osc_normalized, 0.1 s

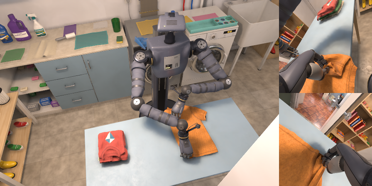R 681 -94 26, 0 0 -100, 100 -3 0, 0, tips 15 47 121, 19 58 126, 4 55 125, -13 50 122, -27 52 109. L 376 -57 32, 0 0 -100, -62 79 0, 0, tips 17 -46 122, 21 -61 126, 4 -57 125, -13 -52 121, -28 -54 109. Base. Camera 1121 -456 1237, -65 13 -75, 26 96 -6

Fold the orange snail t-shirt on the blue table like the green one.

[0.004, 0.004, -0.001, 0.000, 0.000, 0.000, 0.96, -0.005, -0.063, 0.019, 0.003, 0.037, 0.007, -0.001, 0.025, 0.006, 0.000, 0.007, 0.000, 0.000, 0.013, 0.000, -0.004, 0.006, 0.001, 0.000, 0.000, 0.000, 1.00, -0.005, 0.026, 0.013, -0.001, -0.013, 0.006, -0.001, -0.012, 0.001, 0.005, -0.009, -0.001, 0.000, -0.007, 0.000, 0.000, 0.000, 0.000]
